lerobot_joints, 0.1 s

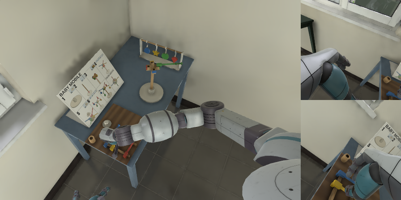R joints 61 24 -68 94 18 -74 49, 714 17 103, 2 -14 -99, 97 24 -1, 22, tips 21 37 153, 34 79 154, 9 80 155. L joints 3 29 -1 135 13 -73 90, 547 262 222, 43 -54 -72, -63 -75 19, 119, tips 21 14 152, 30 -130 154, 6 -130 154. Torso joints 528. Base. Camera 248 224 1251, 36 -41 -84, -73 -68 2
{"right_j1.pos": 60.9, "right_j2.pos": 23.9, "right_j3.pos": -68.3, "right_j4.pos": 94.3, "right_j5.pos": 17.6, "right_j6.pos": -73.5, "right_j7.pos": 48.5, "right_grip.pos": 19, "right_thumb_x.pos": 20.9, "right_thumb_y.pos": 36.7, "right_thumb_z.pos": 152.9, "right_index_x.pos": 34.2, "right_index_y.pos": 79.4, "right_index_z.pos": 154.5, "right_middle_x.pos": 8.9, "right_middle_y.pos": 79.9, "right_middle_z.pos": 154.7, "left_j1.pos": 3.0, "left_j2.pos": 29.3, "left_j3.pos": -0.7, "left_j4.pos": 134.7, "left_j5.pos": 13.3, "left_j6.pos": -73.2, "left_j7.pos": 90.1, "left_grip.pos": 100, "left_thumb_x.pos": 21.4, "left_thumb_y.pos": 13.5, "left_thumb_z.pos": 151.9, "left_index_x.pos": 29.9, "left_index_y.pos": -129.6, "left_index_z.pos": 153.6, "left_middle_x.pos": 5.8, "left_middle_y.pos": -130.1, "left_middle_z.pos": 154.5, "t1.pos": 527.7, "forward.pos": 0.0, "left.pos": 0.0, "turn_left.pos": 0.0}

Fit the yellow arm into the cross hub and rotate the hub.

{"right_j1.pos": 60.0, "right_j2.pos": 23.2, "right_j3.pos": -68.7, "right_j4.pos": 93.3, "right_j5.pos": 16.5, "right_j6.pos": -72.0, "right_j7.pos": 48.5, "right_grip.pos": 19, "right_thumb_x.pos": 21.1, "right_thumb_y.pos": 36.7, "right_thumb_z.pos": 152.9, "right_index_x.pos": 34.1, "right_index_y.pos": 78.6, "right_index_z.pos": 154.4, "right_middle_x.pos": 8.9, "right_middle_y.pos": 79.0, "right_middle_z.pos": 154.6, "left_j1.pos": 3.0, "left_j2.pos": 29.3, "left_j3.pos": -0.7, "left_j4.pos": 134.7, "left_j5.pos": 13.4, "left_j6.pos": -73.1, "left_j7.pos": 90.1, "left_grip.pos": 100, "left_thumb_x.pos": 21.3, "left_thumb_y.pos": 13.5, "left_thumb_z.pos": 151.9, "left_index_x.pos": 29.9, "left_index_y.pos": -129.6, "left_index_z.pos": 153.6, "left_middle_x.pos": 5.8, "left_middle_y.pos": -130.1, "left_middle_z.pos": 154.5, "t1.pos": 527.8, "forward.pos": 0.0, "left.pos": 0.0, "turn_left.pos": 0.0}
